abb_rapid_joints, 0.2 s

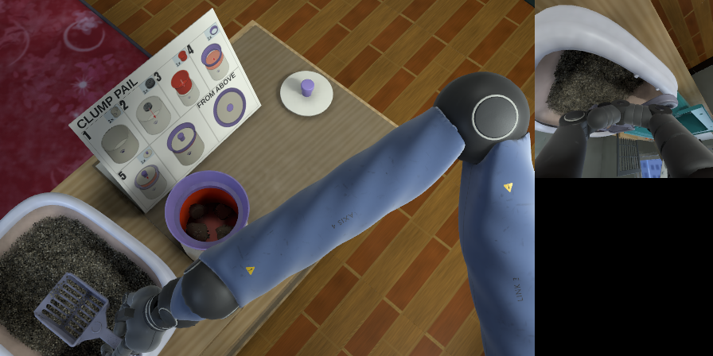R joints 123 27 -114 120 -39 -2 49, 713 116 180, 32 50 -81, -76 65 9, 0, tips 0 -2 164, 15 -26 119, -15 32 179. Torso joints 531. Base. Camera 444 -28 1173, 30 -26 -92, -65 -76 0
MoveAbsJ [123.0,26.6,-114.0,120.3,-39.1,-1.5,49.0], vmax, fine, tool0;
g_MoveTo 0.0;
Set_thumb [0.0,-1.7,163.8];
Set_index [15.2,-25.9,119.3];
Set_middle [-15.2,32.4,178.6];
Set_torso [531.4];
Set_base [0.0,0.0,0.0];

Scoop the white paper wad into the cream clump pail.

Set_thumb [0.0,2.8,162.0];
Set_index [15.2,-26.3,118.3];
Set_middle [-15.2,17.5,174.4];
Set_base [0.0,-0.1,0.0];
